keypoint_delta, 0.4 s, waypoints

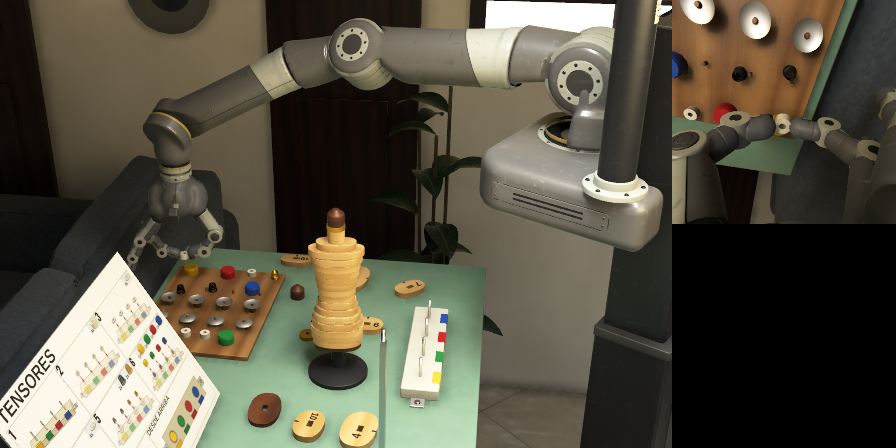R -314 910 1657, 0 100 0, -100 0 -1, 13, tips 0 -20 157, 30 101 173, 0 15 159, -30 101 173. Base. Camera 981, -1 45 89, 100 1 0

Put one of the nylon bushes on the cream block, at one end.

R504434499487500501512500500t500503499i500501500m500497499r500501500 B500500500
